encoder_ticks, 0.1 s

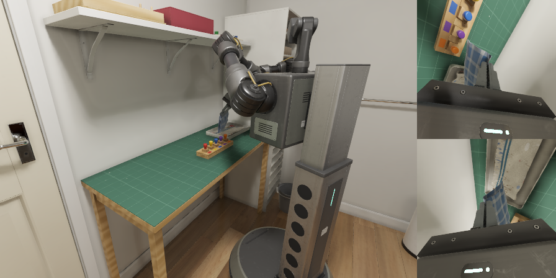R joints 110 30 -109 104 -47 -6 35, 630 -112 989, 46 39 -80, -61 -51 -61, 2. L joints 127 -14 -116 110 -82 9 155, 489 57 988, 47 39 -80, 61 51 61, 3. Torso joints 663. Base. Camera -476 781 1263, 79 -51 -34, -54 -84 0
3305,2395,810,3227,1514,1982,2444,2,3488,1886,729,3301,1120,2147,3809,3,663,0,0,2048

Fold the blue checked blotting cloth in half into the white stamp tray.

3305,2395,810,3228,1514,1981,2443,0,3488,1885,730,3300,1119,2148,3809,5,663,0,0,2048
